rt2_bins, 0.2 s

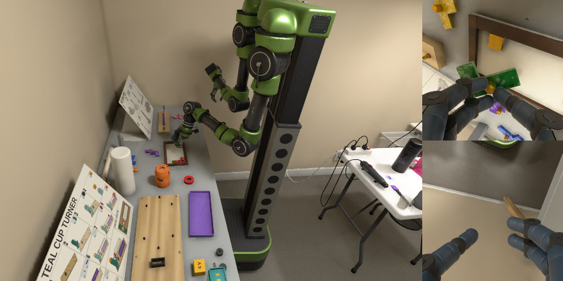R 162 -531 969, 0 0 -100, 91 42 0, 34, tips 0 -26 145, 12 25 146, -12 25 146. L 430 -54 925, 44 -35 -83, -19 87 -46, 1, tips 0 9 145, 12 -14 147, -12 -5 146. Base. Camera 346 1076 1726, -8 -82 -57, -100 5 8

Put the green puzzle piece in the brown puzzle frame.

0 128 128 128 128 128 128 186 128 128 128 128 128 128 128 128 128 144 119 125 164 143 88 255 128 128 128 128 128 128 128 128 128 128 128 128
